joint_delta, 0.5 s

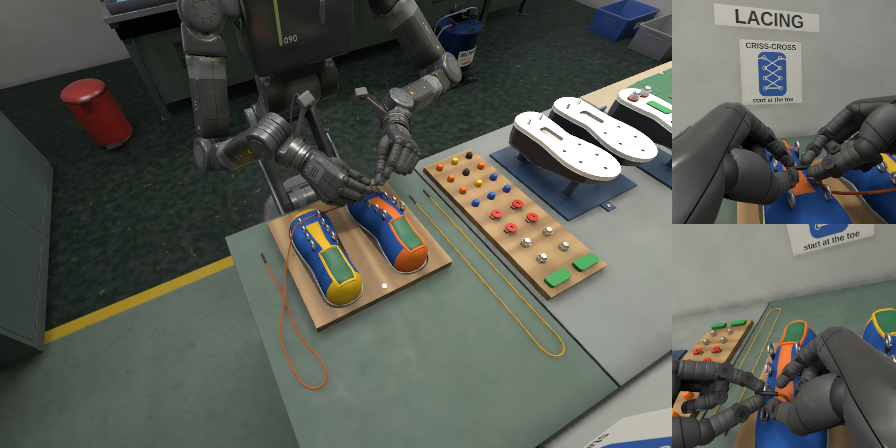R joints 24 18 -16 117 36 -61 53, 521 -61 103, 19 79 -58, 98 -15 12, 4, tips 15 33 125, 16 60 125, 6 44 74, -10 40 66, -21 39 60. L joints 38 30 -58 114 -22 -36 99, 518 -28 104, 49 -70 -52, -77 -7 -63, 0, tips 15 -39 124, 17 -55 125, 7 -43 69, -10 -41 61, -22 -40 55. Torso joints 237. Base. Camera 927 -317 604, -56 24 -80, 45 89 -4

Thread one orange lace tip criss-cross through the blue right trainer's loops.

R500496497498495501501501t500501500i500500500m500500500r500500499l500500499 Lt501495498i501505498m500500500r500500500l501501500
